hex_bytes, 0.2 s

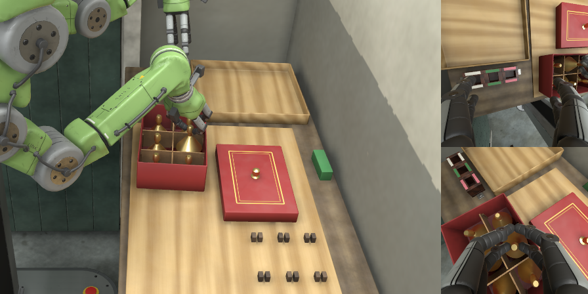R 26 865 1211, 24 85 46, 89 0 -47, 0, tips 19 -6 146, 18 7 146, -18 14 146, -18 -15 146. L -24 804 1478, 17 95 -27, -3 -27 -96, 126, tips 18 74 147, 18 -74 147, -18 -74 147, -18 74 147. Base. Camera 1762, 7 61 79, 99 -11 0

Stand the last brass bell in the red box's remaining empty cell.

7877F68C280E80D807FF0800800800800800800800800800800800800800800800800800800000800800800800800800800800800800800800800800800
